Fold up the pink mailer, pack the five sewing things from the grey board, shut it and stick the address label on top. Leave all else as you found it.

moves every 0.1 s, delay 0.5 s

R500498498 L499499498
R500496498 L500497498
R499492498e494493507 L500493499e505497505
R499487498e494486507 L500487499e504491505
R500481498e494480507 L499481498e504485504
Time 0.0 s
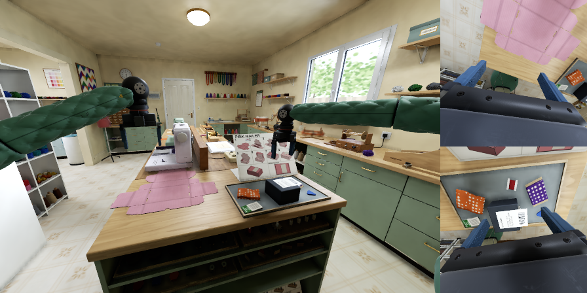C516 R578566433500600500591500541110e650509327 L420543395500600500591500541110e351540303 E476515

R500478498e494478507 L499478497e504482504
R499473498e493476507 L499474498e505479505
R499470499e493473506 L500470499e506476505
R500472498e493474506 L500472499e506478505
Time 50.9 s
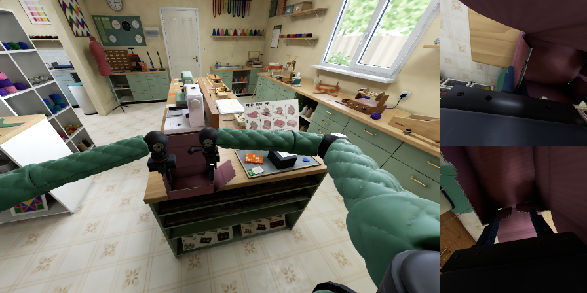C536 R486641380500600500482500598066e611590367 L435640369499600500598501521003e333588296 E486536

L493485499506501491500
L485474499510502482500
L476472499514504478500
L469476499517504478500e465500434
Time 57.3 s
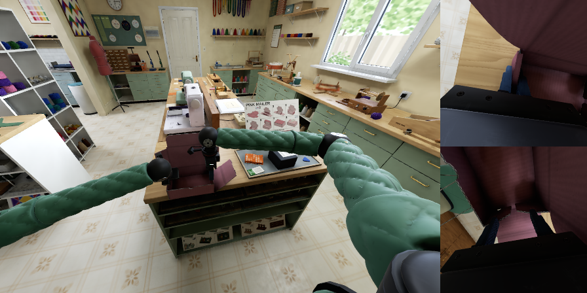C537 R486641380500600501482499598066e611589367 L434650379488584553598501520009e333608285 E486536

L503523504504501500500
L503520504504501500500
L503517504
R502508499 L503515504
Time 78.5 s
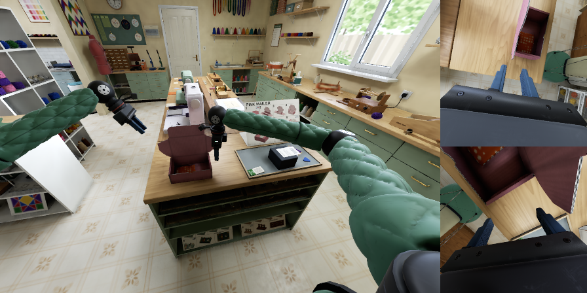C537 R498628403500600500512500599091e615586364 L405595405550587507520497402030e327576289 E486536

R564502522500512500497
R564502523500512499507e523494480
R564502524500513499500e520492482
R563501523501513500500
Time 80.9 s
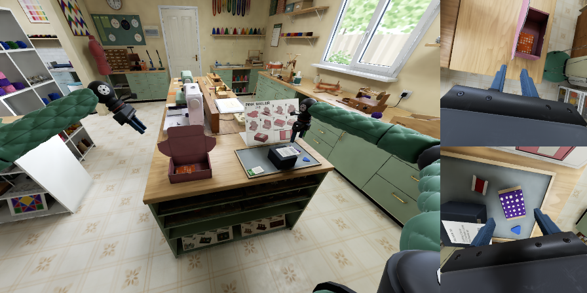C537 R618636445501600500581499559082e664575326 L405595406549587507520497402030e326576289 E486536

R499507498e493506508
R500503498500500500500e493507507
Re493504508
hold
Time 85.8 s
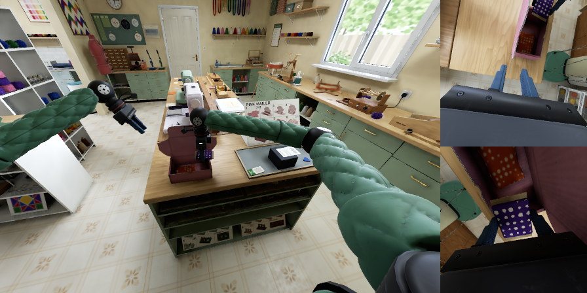C537 R469629397500600500492501600067e589587373 L405595405550587507520496402030e327576289 E486536

R496550500e491524495
R499542500
R500525500501500501500
R501509499
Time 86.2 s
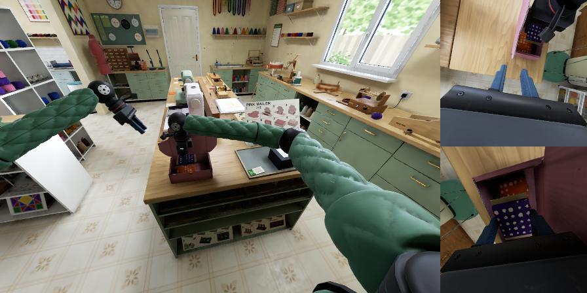C537 R451635395501600500480501598067e575591376 L406595405550587507520496402030e328576289 E486536

hold
hold
hold
R501499500500500500514
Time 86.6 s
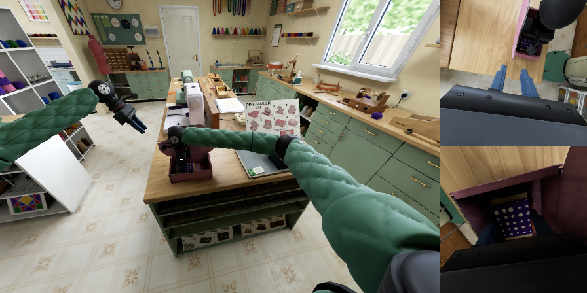C537 R448651395501600499480501598067e573597374 L406595405550587507520497402030e328576289 E486536

R501499500500500500507
hold
hold
R502494499
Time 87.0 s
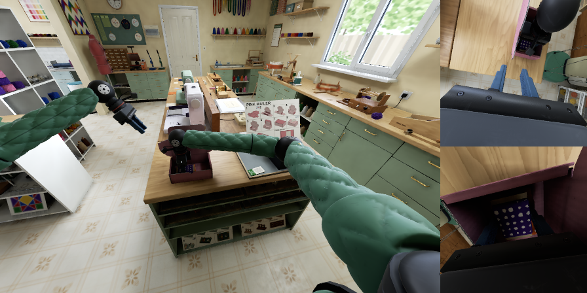C537 R448653395500600500480500598067e573598374 L406595405550587507520497402030e328576289 E486536

R502470498
R502445497
R504444497
R508458498
R513474499e506488502
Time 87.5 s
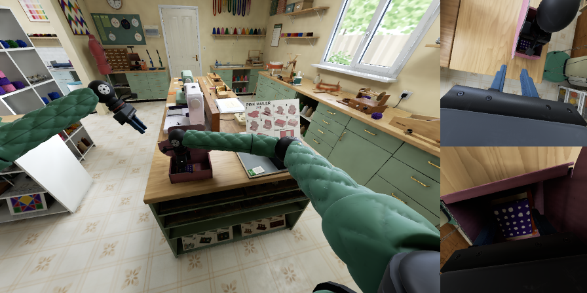C537 R448654395500600500480500598074e573598374 L406595405550587507520497402030e328576289 E486536

R521484502500501500500
R539491506500502500500
R557494509500502500500
R569496511500503500500
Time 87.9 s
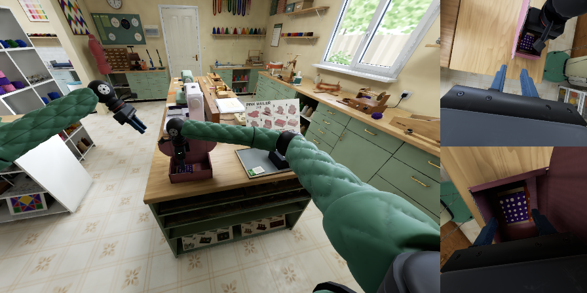C537 R449637395500600500480500598074e574591375 L406595405550587507520497402030e328576289 E486536

R570496510500503500500e557496483
R570496510500503500500e554494481
R569495511e553494478
R570497513499502499500e551495476
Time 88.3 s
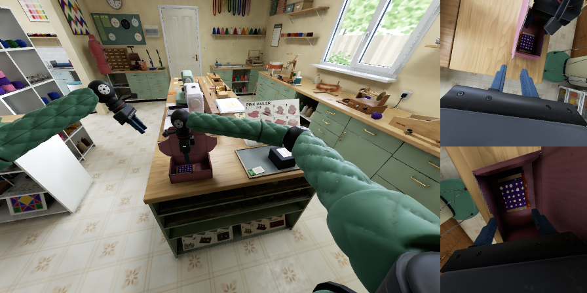C537 R462629396500600500482500598074e590587374 L406595405550587507520496402030e328576289 E486536

R568498516499503500500e547495475
R567500521500503500500e541495476
R566500525500503500500e536494477
R563502528
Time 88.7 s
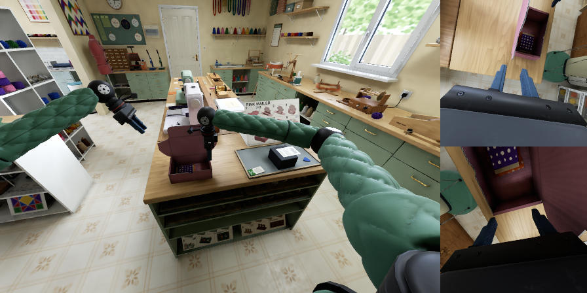C537 R487628401500600501486499599074e608585368 L405595405549587507519497402030e327576289 E486536

R562503531500503499494
R562504533500503499500
R559503532501503500500
R561502533501503500500e514496488
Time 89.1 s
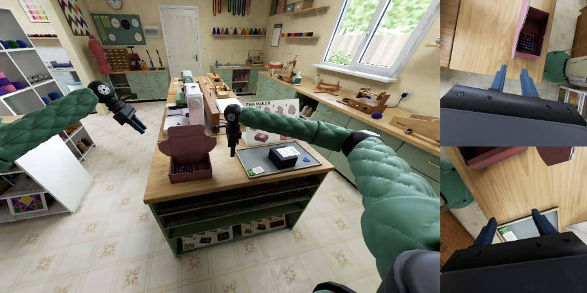C537 R519628410500600500490500599074e635580353 L405595406550587507520497402030e327576289 E486536

R562502533500502499494e510496491
R560502533500502499500e506496495
R560503533501503500494
R562503533501503500500
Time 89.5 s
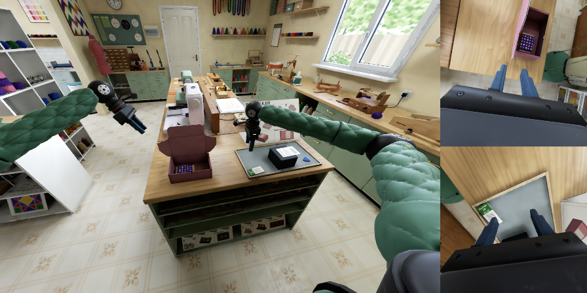C537 R542629422500600499493501600068e644579346 L405595406549587507520497402030e327576289 E486536

R556502529501502499500
R535500519
R512498506
hold
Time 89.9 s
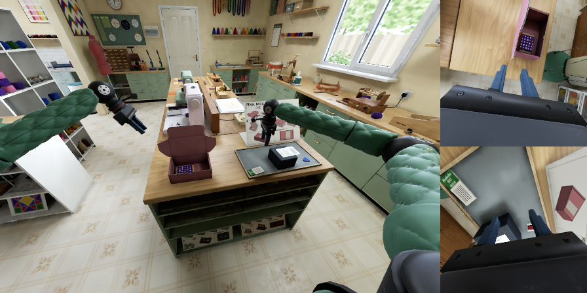C537 R568631436500600499496501600062e651577340 L405595406549587507520497402030e326576289 E486536

R498498498500501500500
R498498499
R499498499500500500500
R499501499
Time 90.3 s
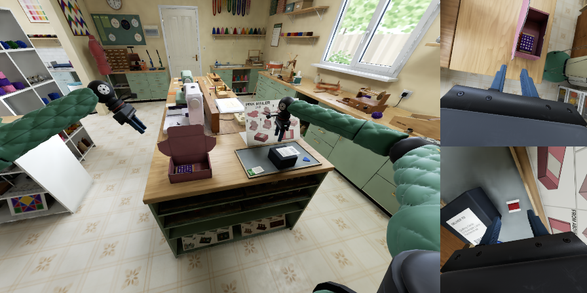C537 R590633448500600500500500600056e653576337 L405595406549587507520497402030e326576289 E486536

R501516497
R502533496e494510504
R503542496
R502540498
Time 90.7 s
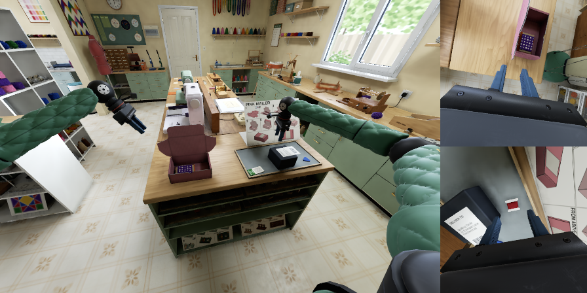C537 R590633449500600500500500600056e654576338 L405595406549587507520497402030e326576289 E486536

R501532498
R499520498
R499509498
R499502499
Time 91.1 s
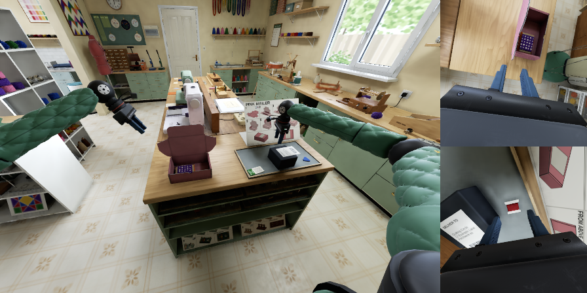C537 R591640448500600500500500600056e654578337 L405595406549587507520497402030e326576289 E486536

hold
hold
R499498499500500500478
hold
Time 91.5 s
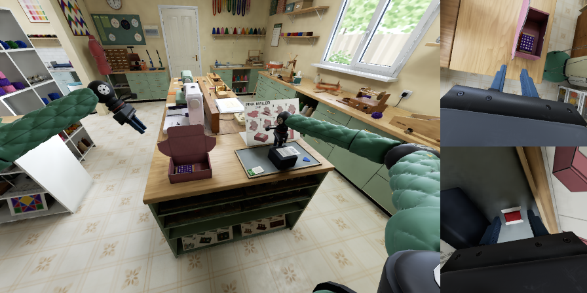C537 R592655447500600500500500600056e653583337 L405595406549587507520496402030e326576289 E486536

hold
hold
R499494498
R499474498
R499453499
